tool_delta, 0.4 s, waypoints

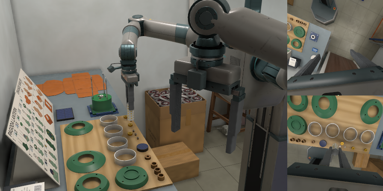R -74 571 1280, 0 100 0, -30 0 95, 27. L 122 331 575, -1 100 0, 75 0 -66, 128. Base. Camera 770, -1 38 93, 100 2 0

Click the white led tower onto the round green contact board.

R525656440500500499490 L500500500 B500500500
